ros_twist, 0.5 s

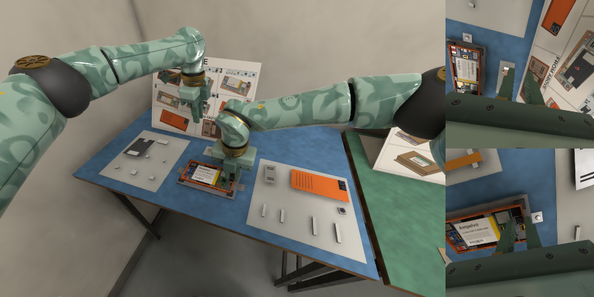R 464 20 37, 0 0 -100, -18 -98 0, 18. L 629 157 126, -1 1 -100, 98 -18 -1, 19. Base. Head 8 46. Camera 174 11 455, 69 9 -72, 13 -99 0

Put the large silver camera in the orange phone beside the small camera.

right_twist: {linear: {x: -0.024, y: -0.133, z: 0.045}, angular: {x: 0.00, y: 0.00, z: 0.07}}
right_gripper: {position: 0.022}
left_twist: {linear: {x: 0.000, y: 0.000, z: 0.000}, angular: {x: 0.00, y: 0.00, z: 0.00}}
left_gripper: {position: 0.019}
cmd_vel: {linear: {x: 0.000, y: 0.000}, angular: {z: 0.000}}
head: {pan: 0.00, tilt: 0.00}
